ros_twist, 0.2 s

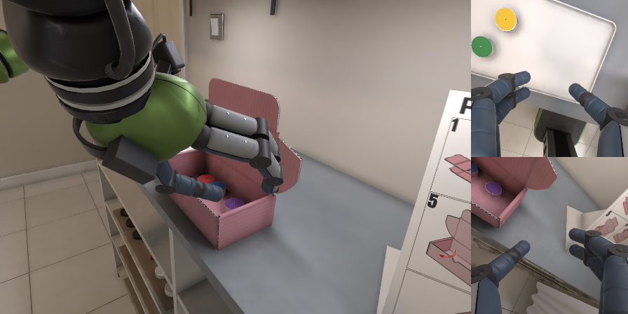R 427 -200 173, 75 -5 -66, 44 -71 55, 50, tips 0 -34 145, 12 33 147, -12 33 146. L 513 322 98, 24 5 -97, 24 -97 1, 49, tips 0 34 145, 12 -32 147, -12 -33 147. Base. Camera 277 -385 313, 56 71 -42, 80 -60 5

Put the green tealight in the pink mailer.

right_twist: {linear: {x: 0.000, y: 0.000, z: 0.000}, angular: {x: 0.00, y: 0.00, z: 0.00}}
right_gripper: {position: 0.050}
right_thumb: {thumb_x: 0.000, thumb_y: 0.000, thumb_z: 0.000}
right_index: {index_x: 0.000, index_y: 0.000, index_z: 0.000}
right_middle: {middle_x: 0.000, middle_y: 0.000, middle_z: 0.000}
left_twist: {linear: {x: 0.030, y: 0.235, z: -0.013}, angular: {x: 0.01, y: 0.07, z: 0.15}}
left_gripper: {position: 0.049}
left_thumb: {thumb_x: 0.000, thumb_y: 0.000, thumb_z: 0.000}
left_index: {index_x: 0.000, index_y: 0.000, index_z: 0.000}
left_middle: {middle_x: 0.000, middle_y: 0.000, middle_z: 0.000}
cmd_vel: {linear: {x: 0.000, y: 0.000}, angular: {z: 0.00}}
